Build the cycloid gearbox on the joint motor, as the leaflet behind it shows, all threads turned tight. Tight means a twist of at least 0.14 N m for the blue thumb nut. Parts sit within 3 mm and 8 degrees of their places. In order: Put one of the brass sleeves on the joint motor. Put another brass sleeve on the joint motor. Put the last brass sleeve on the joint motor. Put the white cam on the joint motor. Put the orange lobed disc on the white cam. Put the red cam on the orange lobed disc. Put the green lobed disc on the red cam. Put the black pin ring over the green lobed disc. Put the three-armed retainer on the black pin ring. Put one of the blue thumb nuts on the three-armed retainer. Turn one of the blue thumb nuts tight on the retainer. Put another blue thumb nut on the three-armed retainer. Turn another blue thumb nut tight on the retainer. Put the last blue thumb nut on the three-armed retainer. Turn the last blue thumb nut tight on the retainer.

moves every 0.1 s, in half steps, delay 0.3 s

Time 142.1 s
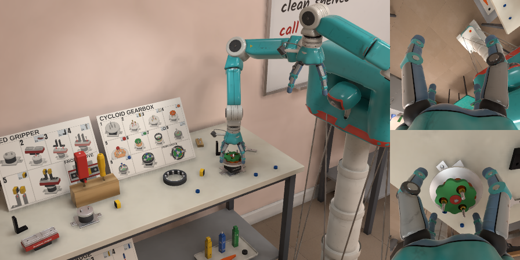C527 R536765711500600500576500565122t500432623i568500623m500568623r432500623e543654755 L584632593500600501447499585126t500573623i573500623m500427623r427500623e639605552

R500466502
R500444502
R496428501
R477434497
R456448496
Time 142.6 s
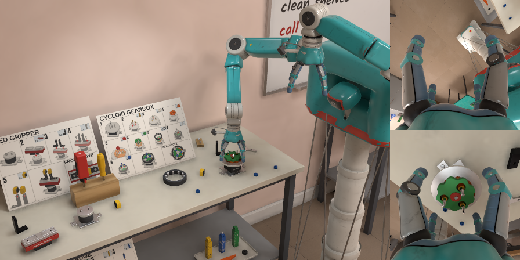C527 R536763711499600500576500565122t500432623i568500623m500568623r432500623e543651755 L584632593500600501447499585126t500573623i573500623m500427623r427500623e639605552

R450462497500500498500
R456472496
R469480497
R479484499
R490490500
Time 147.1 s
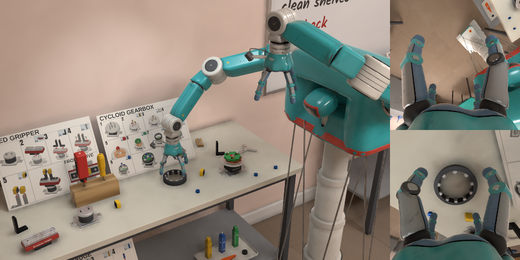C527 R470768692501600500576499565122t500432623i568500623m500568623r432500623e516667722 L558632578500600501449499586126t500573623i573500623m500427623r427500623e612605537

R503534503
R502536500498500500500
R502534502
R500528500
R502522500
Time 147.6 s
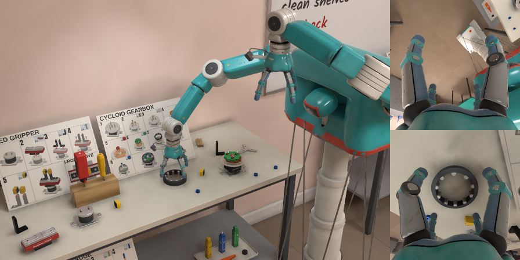C527 R471773692500600500576500565122t500432623i568500623m500568623r432500623e517670720 L558632578500600501449499586126t500573623i573500623m500427623r427500623e612605537

R502514502
R502506502
hold
hold
hold
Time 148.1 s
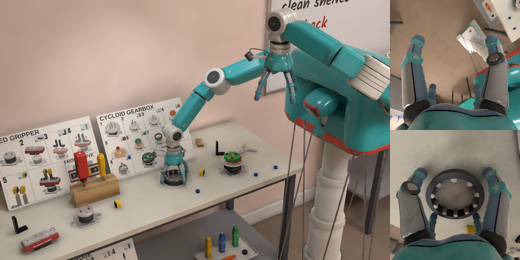C527 R471780692500600500576500565122t500432623i568500623m500568623r432500623e519678716 L558632578500600501449499586126t500573623i573500623m500427623r427500623e612605537

hold
Rt500506500i496500500m500495500r504500500
Rt500507500i489500500m500488500r512500500
Ri489500500
Ri496500500m500495500r505500500
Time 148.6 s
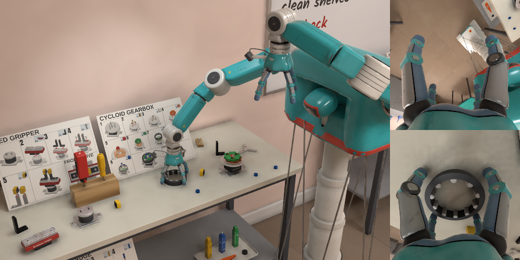C527 R471781692500600500576500565122t500432623i568500623m500568623r432500623e519678716 L558632578500600501449499586126t500573623i573500623m500427623r427500623e612605537

Ri497500500
Rt500501500i501500500r499500500
Rt500503500
Ri496500501m500495501r505500501
Rt500511501i481500500m500481500r519500500
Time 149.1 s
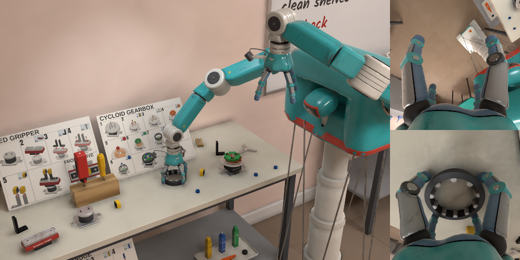C527 R471781692500600500576500565105t500439623i559500623m500558623r442500623e519678716 L558632578500600501449499586126t500573623i573500623m500427623r427500623e612605537

Rt500521500i467500497m500467497r533500497
R500494502t500526499i461500495m500461494r539500495
R500480502t500523499i466500496m500466496r535500496
R502462500t500519500i471500498m500471498r529500498
R505442497t500514500i477500499m500476499r524500499
R510424492t500510500i483500500m500482500r518500500
R519410485t500507501i487500501m500487501r513500501
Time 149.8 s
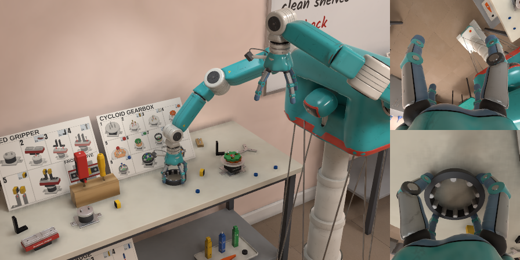C527 R471779692500600500576500565098t500443624i556500624m500555623r444500623e518677717 L558632578500600501449499586126t500573623i573500623m500427623r427500623e612605537

R528410479t500505501i490500501m500490501r510500501
R527414475t500504501i492500501m500492501r508500501e495428524
R524424478m500491501r509500501e498442517
R519438483t500508500i487499500m500487500r513499500e498456511
R517450486t500512500i482499500m500482500r518499500
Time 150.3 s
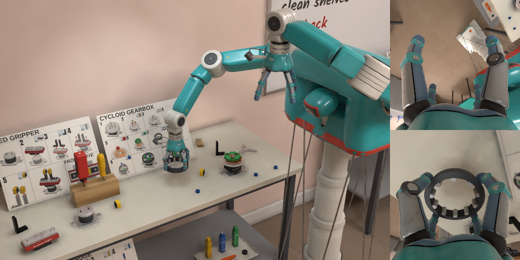C527 R473762690499600500576501565100t500442623i557500624m500556623r443500623e515659726 L558632578500600501449499586126t500573623i573500623m500427623r427500623e612605537

R512460491500500500500t500513501i480499500m500479500r521499500
R509470494t500512501i481499500m500481500r520499500
R505484497t500510501i482499500m500482500r518499500
Ri483499500m500483500r517499500
Rt500509500i484499500m500484500r516499500
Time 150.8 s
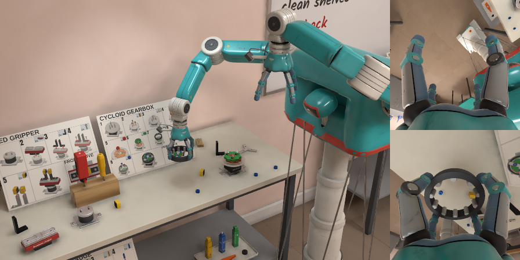C527 R479746684500600500576501565100t500443623i557500624m500556623r443500623e515647730 L558632578500600501449499586126t500573623i573500623m500427623r427500623e612606537

Ri485499500m500485500r515499500
Rt500508500i486499500m500486500r514499500
Ri487499500m500487500r513499500 B493500500
Rt500507501i488499501r513499501 B481500501
Rt500506501i489499501m500489501r512499501 B469500502
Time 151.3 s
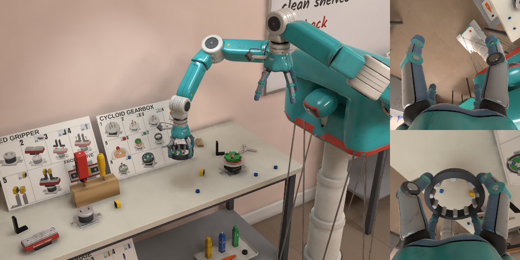C527 R479743684500600500576501565100t500442623i557500624m500556623r443500623e515646730 L558632578500600501449499586126t500573623i573500623m500427623r427500623e612606537

Ri490499501r511499501 B458500501
Ri489499501r511499501 B448500502
Rt500509500i486499500m500486500r514499500 B441500503
Rt500510500i483498500m500484499r517499500 B438500504
Rt500511501i483498500m500483500r518498500 B437500504
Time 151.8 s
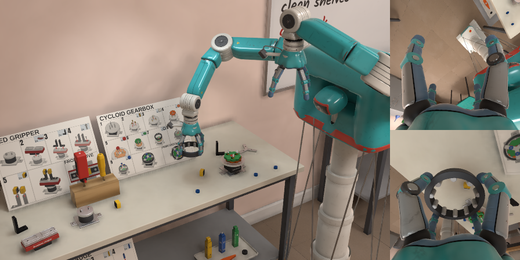C527 R492743691500600500576500565100t500442624i557500624m500556624r443500623e525646737 L572632586500600501448499586126t500573623i573500623m500427623r427500623e623606544

Rt500510501i484498500m500484500r517498500 B439500504
Rt500508501i486498501m500486501r515498501 B446500504
R500498500t500507501i487498501m500487501r513498501 B454500504
Ri488498501m500488501r512498501 B464500504
Ri487498500m500487500r513498500 B477500503
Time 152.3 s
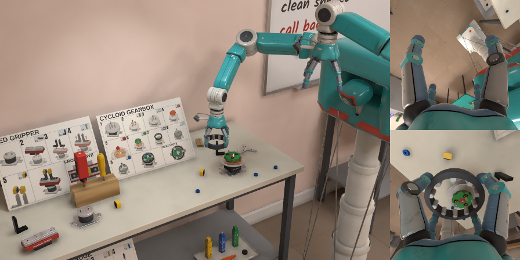C527 R517743706500600500575501566100t500442624i557500624m500556623r443500623e552646752 L598632601500600501448499585126t500573623i573500623m500427623r427500623e651606560

Rt500510500i484498500m500484500r516498500
Rt500511500i483498500m500483500r517498500
Ri483498500r517498500
Rt500509500i484498500m500484500r516498500
Ri485498500m500486500r515498500
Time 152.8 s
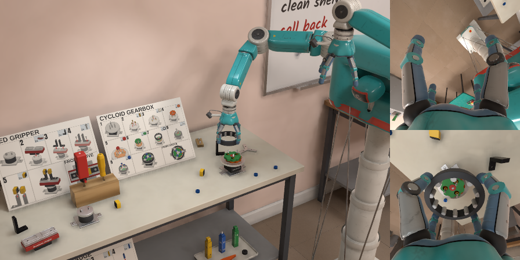C527 R531743713499600499575501567100t500442624i557500624m500556623r443500623e565646760 L612632609500600501447499585126t500573623i573500623m500427623r427500623e665606569

Rt500507501i487498501r513498501
Ri488498501m500488501r512498501
Rt500506501i489498501m500489501r511498501
Rt500507501i488498501r512498501
Rt500509500i485497500m500485500r515498500
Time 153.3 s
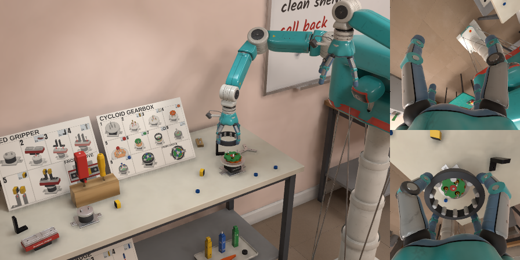C527 R531743713499600500574501567100t500442623i557500624m500556623r443500623e565646760 L612632609500600501447499585126t500573623i573500623m500427623r427500623e666606569

R504498501t500510501i483497500m500483500r517497500 B500500500
R510512500500502500500t500511501i482497500m500482500r518497500
R516524498500504500500i483497500m500483500r518497500
R522532499500506500500t500510500i483497500r517497500
R522534499500508500500i484497500m500484500r516497500
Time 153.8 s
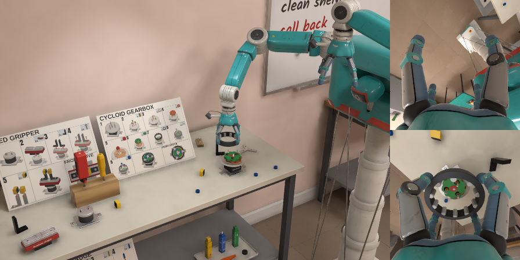C527 R530744712499600500575501567100t500442624i557500624m500556624r443500623e565646760 L612632609500600501447499585126t500573623i573500623m500427623r427500623e666606569

R518528498i484497500r516497500
R512518499500504500500t500508501i485497501m500485500r515497501
R508506500i486497501m500487500r514497501
Rt500507500i487497500m500488500r513497500
R502496500t500508500i487497500r513497500
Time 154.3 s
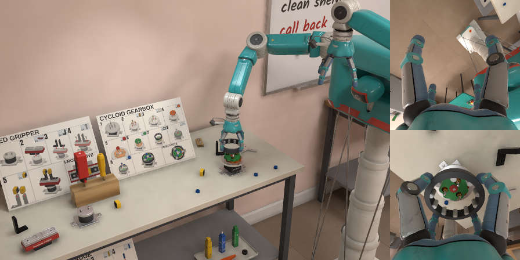C527 R535752712500600500578500563100t500442623i557500624m500556624r443500623e564650758 L611632609500600501447499585126t500573623i573500623m500427623r427500623e666606569

Rt500509500i485497500m500486500r515497500
Rt500509501i485497500r515497500
Rt500507501i487497501m500488501r513497501
Rt500506501i488497501m500489501r512497501
Ri489497501m500490501r511497501
Rt500508501i487497501m500488501r513497501
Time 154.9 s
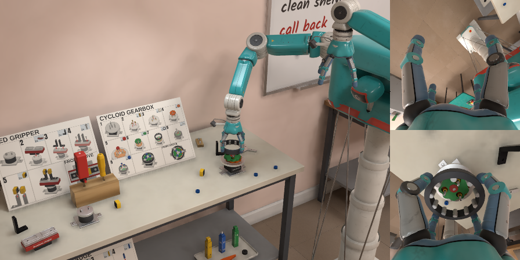C527 R536753712500600500578500562100t500442623i557500623m500556623r443500623e564651758 L611632609500600501447499585126t500573623i573500623m500427623r427500623e666606569

R504502499500498500500t500510501i485497501m500486500r515497501
R508508498i483497500m500484499r517497500
R506510499500498500500t500511501i482497500m500483500r518497500
R502510502i481497500m500483500r518497500
R502512502i483497500m500484500r517497500
R502514502t500509500i484497500m500485500r516497500
R500512502i484497500m500486500r515497500
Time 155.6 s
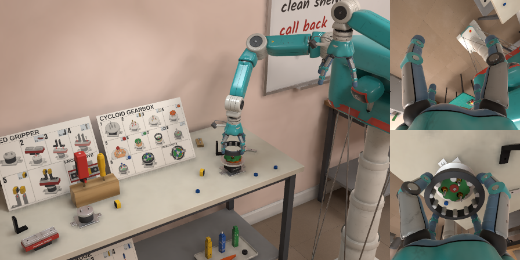C527 R536755711500600500578500563100t500442624i557500624m500556623r443500623e564652757 L611632609500600501447499585126t500573623i573500623m500427623r427500623e666606569

R500510500t500508500i485497500m500487500r515497500
R502506500i486497500m500488500r514497500
R502504502t500507501i487497501m500489501r513497501
Rt500506501i488497501m500490501r511497501
Rt500505501i489497501m500491501r511497501
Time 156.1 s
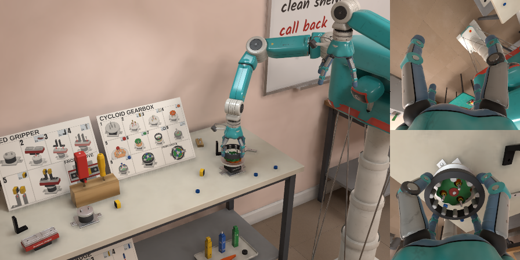C527 R536759712500600500577500563100t500442623i557500624m500556623r443500623e564655756 L611632609500600501447499585126t500573623i573500623m500427623r427500623e666606569

Rt500507501i488497501r512497501
Rt500510500i485497500m500487500r515497500
Rt500511500i482496500m500484500r517496500
Rt500512500i481496500m500483500r518496500
Rt500511500i482496500m500484500r517496500
Rt500509500i484496500m500486500r516497500
R500498500t500507501i486497501m500488501r514497501
Ri487497501m500489501r513497501
R502500500500502500500t500506501i488497501m500490501r512497501
R502502500t500508500i487497500m500489500r513497500
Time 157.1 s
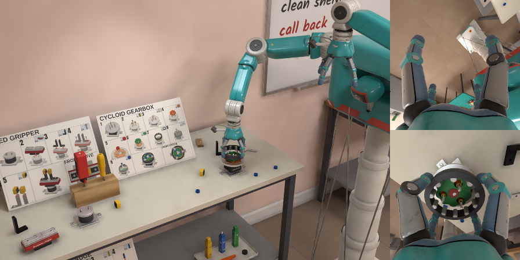C527 R536760712500600500577500563100t500443623i557500624m500556623r443500623e564656756 L611632609500600501447499585126t500573623i573500623m500427623r427500623e666606569

R502504500t500510500i484496500m500486500r516496500
R502504500t500511500i482496500m500484500r517496500
R502502502i483496500m500485500r517496500
Rt500508500i485496500m500487500r515496500
Rt500507501i486496501m500488501r514496501
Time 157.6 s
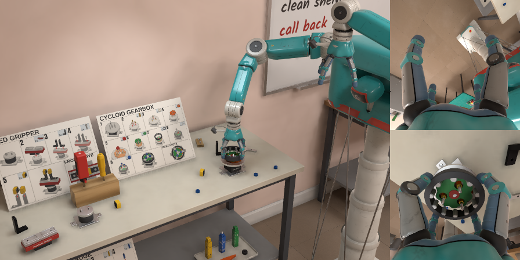C527 R536761711500600500578500563100t500442623i557500624m500556623r443500623e564657755 L611632609500600501447499585126t500573623i573500623m500427623r427500623e666606569

R500496500i487496501m500490501r513497501
Rt500506501i488497501r512497501
R500498500t500508500i487497500m500490500r512496500
R500502502t500510500i484496500m500487500r515496500
R502508502t500511501i483496500m500485500r517496500
R502508502t500510501i484496500m500486500r516496500
R502506500t500508501i485496501m500488501r515496501
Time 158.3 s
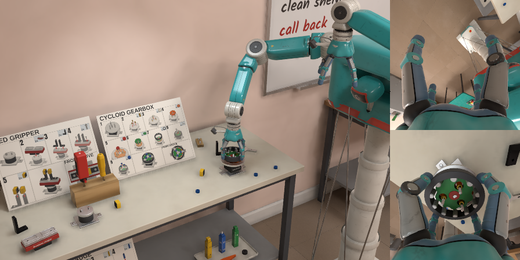C527 R536762711500600500578500563100t500442623i557500624m500556624r443500623e564657755 L611632609500600501447499585126t500573623i573500623m500427623r427500623e666606569

R502502500t500507501i486496501m500489501r513496501
Ri487496501r513496501
Rt500509500i486496500m500489500r514496500
Rt500511500i483496500m500486500r516496500
R502498502t500512500i482496500m500484500r518496500
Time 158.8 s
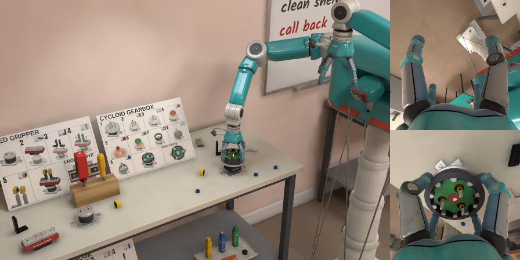C527 R536764711500600500578500563100t500442624i557500624m500556623r443500623e564659754 L611632609500600501447499585126t500573623i573500623m500427623r427500623e666606569

R502502502t500510500i483496500m500485500r517496500
R500504502t500508500i484496500m500487500r515496500
R500504500i485496500m500488500r514496500
R502502500t500507501i487496501m500490501r513496501
R502500500t500506501i488497501m500491501r512496501
Rt500505501i489497501m500492501r511496501
Rt500508501i488497501r511496501
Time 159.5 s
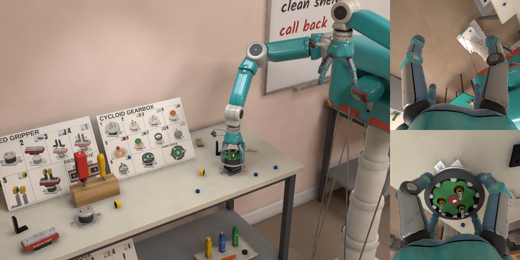C527 R536766711500600500578500563100t500442623i556500624m500556623r443500623e565660754 L611632609500600501447499585126t500573623i573500623m500427623r427500623e666606569

Rt500509500i486497500m500488500r514496500
Rt500507501i489498501m500490501r511497501
Rt500502500i497499500m500497500r503499500
Rt500499500i501500500m500501500r499500500
Rt500497500i502500500m500503500r498500500
Rt500496500i503500500m500504500r497500500
Rt500495500i505500500m500504500r496500500
Rt500496500i505500500m500505500r495500500
Rr496500500
Rm500503500
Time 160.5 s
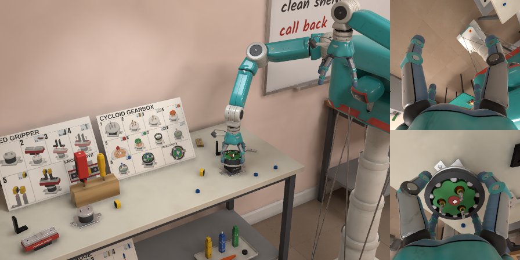C527 R536766711500600500578500563108t500438623i560500624m500560623r440500623e565660754 L611632609500600501447499585126t500573623i573500623m500427623r427500623e666606569

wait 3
R502494502
R502484502
R500472502
R500460502
R502454502
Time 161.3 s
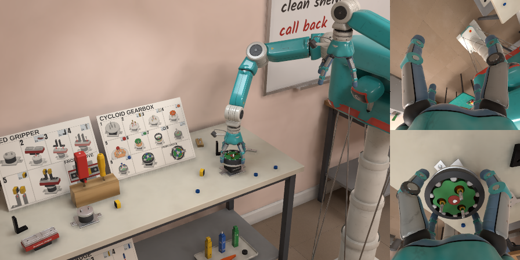C527 R537766711500600500578500563116t500435623i564500624m500565623r436500623e565660754 L611632609500600501447499585126t500573623i573500623m500427623r427500623e666606569

R502458500
R502468500
R502480500
hold
hold
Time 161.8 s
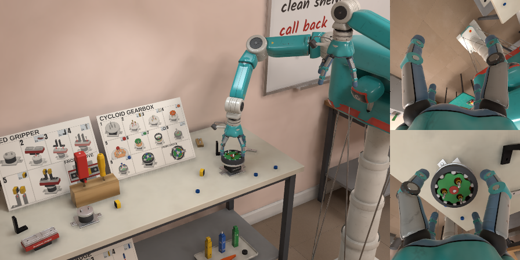C527 R536757712500600500578500563116t500435623i564500624m500565623r436500623e564654757 L611632609500600501447499585126t500573623i573500623m500427623r427500623e666606569

R500496502t500501500
R503482503t500510500i492500500m500492500r509500500
R506466509500502500500t500512500i490500500m500489500r512500500
R519466531500506500500t500510500i490500500m500489500r511500500e509466533
R535476554500508500500t500506500i490500500m500489500r511500500e517466549
R547502571500508500500t500504500i490500500m500489500r512500500e521478555
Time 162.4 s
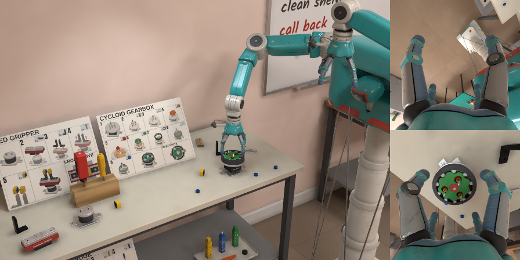C527 R537753712500600500578500563112t500438623i562500624m500563624r438500623e565651758 L611632609500600501447499585126t500573623i573500623m500427623r427500623e666606569

R553524580500510500500t500504500i489500500m500489500r512500500
R554536584500512500500t500506500i489500500m500489500r512500500
R553536582500512500500t500508500i489500500m500488500r512500500
R553536582500512500500t500508500i488500500m500488500r512500500
R553536580500512500500t500510500i488500500m500488500r505500500
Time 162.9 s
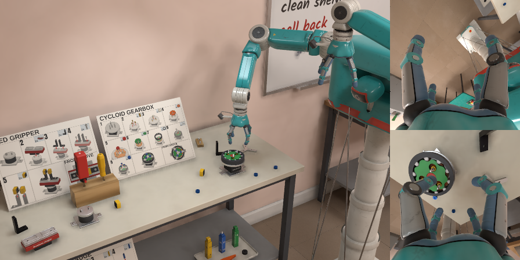C527 R546751726500600500582500557082t500450623i546500624m500546623r456500623e569645770 L612632609500600501447499585126t500573623i573500623m500427623r427500623e666606569

R547534573500510500500t500512500i494500500m500494500r506500500
R541532564500508500500t500512500i495500500m500496500
R531534546500506500500t500508498i486500496m500487496r514500496
R521536530500506500500t500503500i498500500m500498500r502500500
R509532514t500502500i501500500m500501500
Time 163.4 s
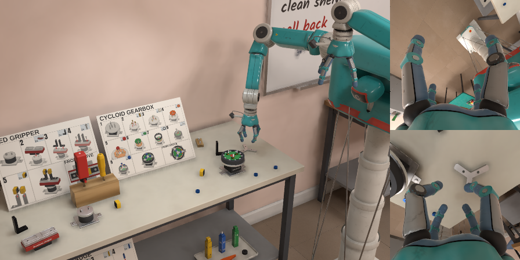C527 R559762748500600500588500548053t500464624i531500624m500530624r469500623e576647782 L612632609500600501447499585126t500573623i573500623m500427623r427500623e666606569

R504524507500502500500
R503512503
R502502500
Rr499500500
hold
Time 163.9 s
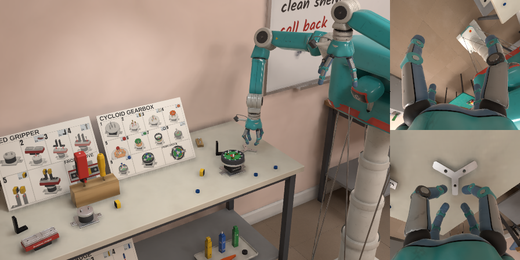C527 R564770755500600500590500544041t500472623i526500623m500526623r474500623e578652784 L611632609500600501447499585126t500573623i573500623m500427623r427500623e666606569

hold
hold
R500508500e494506491
R500520500e491514486
R500528500
R502532502500498500500
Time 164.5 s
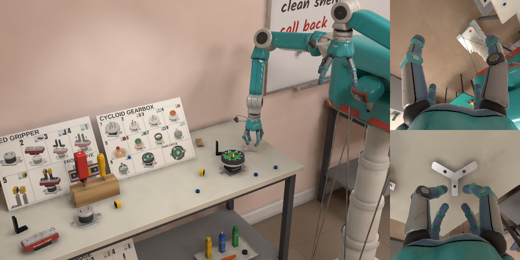C527 R564771755500600500590500544042t500472623i528500623m500527623r472500623e577652784 L611632609500600501447499585126t500573623i573500623m500427623r427500623e666606569

R500530502
R502526502
R500518500
R500512500
hold
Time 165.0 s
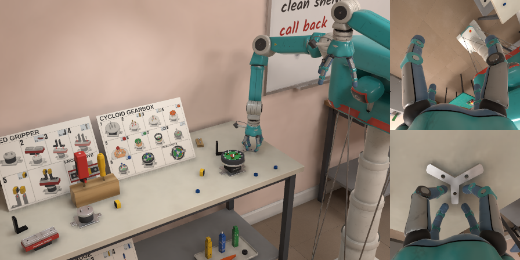C527 R564780755500600500589500545042t500472623i528500623m500527623r472500623e576658780 L611632609500600501447499585126t500573623i573500623m500427623r427500623e666606569

R502504502
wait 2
Rt500505500i496500500m500496500r505500500
hold
Rt500505500i495500500m500496500
Rt500505500i495500500m500496500r505500500
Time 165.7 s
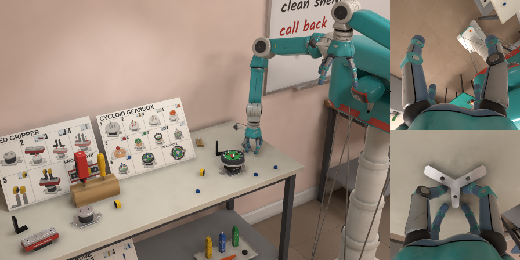C527 R564782755500600500589500545041t500472623i528500623m500527623r472500623e575660779 L612632609500600501447499585126t500573623i573500623m500427623r427500623e666606569

Rt500505500m500496500r504500500
Ri496500500m500496500r504500500
Rt500501500i498500500m500498500r502500500
Rt500512495i484500493m500484493r516500493
Rt500521488i471500482m500472483r529500482
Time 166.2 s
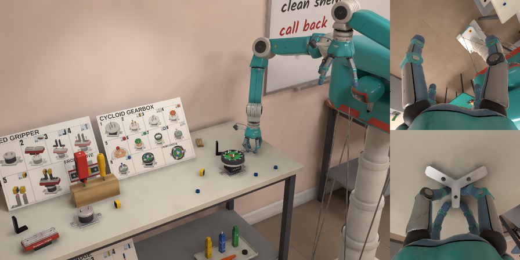C527 R563782755500600500589501545030t500479623i522500623m500522623r478500623e575661779 L612632609500600501447499585126t500573623i573500623m500427623r427500623e666606569

Rt500522487i471500481m500471481r529500480
R505492503t500513493i481500489m500481489r520500489
R505474503i481500490m500482490r519500490
R500448502500492500500t500512494
R500422500500482500500
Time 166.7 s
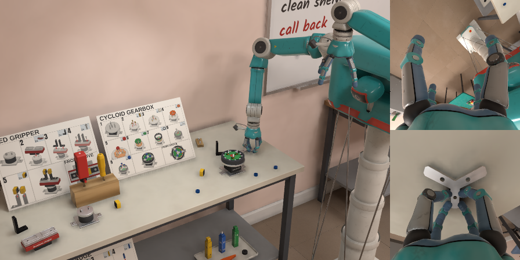C527 R563782755500600500589501545020t500484622i517500621m500517621r483500622e576661779 L611632609500600501447499585126t500573623i573500623m500427623r427500623e666606569

R499406494500472500500e509424523
R495400485500466500500i482500491m500483491r518500491
R485406471500462500500t500512494i483500491
R475422454500462498500r517500491
R467442438500462498500t500511494m500484491
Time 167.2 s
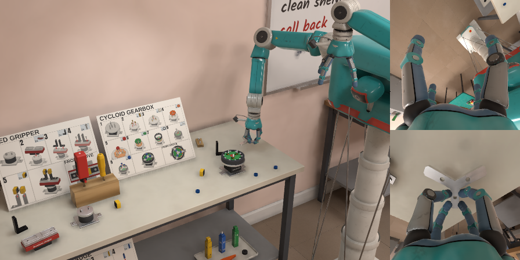C527 R564770755500600500585500552020t500484622i517500622m500517621r483500622e577648784 L611632609500600501447499585126t500573623i573500623m500427623r427500623e666606569

R461462427500462500500i484500492m500485492r516500492
R458478421500462500500t500510495
R455488418500462500500
R457496418500464500500i485500492e458516432
R460498421500468500500
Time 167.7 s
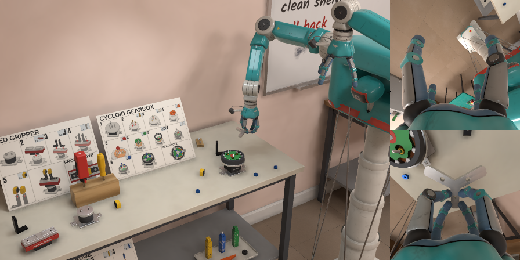C527 R556749741500600500559500581020t500484622i517500622m500517621r483500622e576639782 L612632609500600501447499585126t500573623i573500623m500427623r427500623e666606569

R464504432500474502500
R472516451500478502500
R483524471498484500500
R493526485498490500500
R499518496
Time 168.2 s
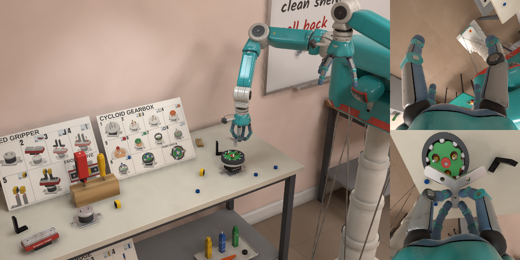C527 R545749720500600500532500595020t500483622i517500622m500517621r483500622e567643766 L611632609500600501447499585126t500573623i573500623m500427623r427500623e666605569

R502506500500498502500
hold
hold
hold
hold
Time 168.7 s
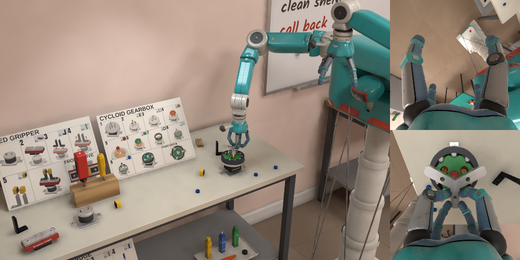C527 R542754715500600500523500597020t500483622i517500622m500517621r483500622e565648761 L611632609500600501447499585126t500573623i573500623m500427623r427500623e666605569

R500504500
R498510498500500498500
R500514498
R502514500
R502514502
R500514502
